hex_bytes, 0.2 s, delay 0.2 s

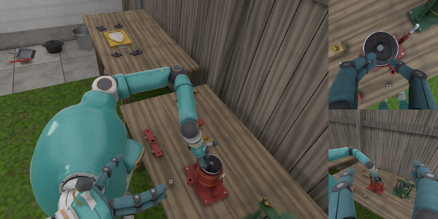R -39 458 257, 72 10 69, 69 -21 -69, 126, tips 0 -75 146, 12 74 147, -12 74 147. L 223 848 556, 41 91 2, -9 6 -99, 30, tips 0 23 146, 12 -24 147, -12 -23 147. Base. Camera 1794, 3 70 72, 100 -5 0

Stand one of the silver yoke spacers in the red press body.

8008008008008008000008008008008008008008008008005748938E97B765F839C36800800800800800800800800800800800800
